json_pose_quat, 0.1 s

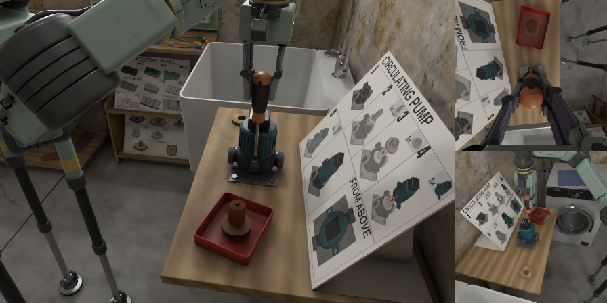R 623 188 235, 0 0 -100, -99 -15 0, 31. Base. Camera 790 -364 511, -31 74 -60, 92 40 2
{"arm": {"position": [0.623, 0.188, 0.235], "rotation": [0.002, 0.758, -0.653, 0.001], "gripper": 0.031}, "base": [0.000, 0.000, 0.000]}

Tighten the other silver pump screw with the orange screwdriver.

{"arm": {"position": [0.624, 0.189, 0.237], "rotation": [0.000, 0.763, -0.647, 0.001], "gripper": 0.022}}
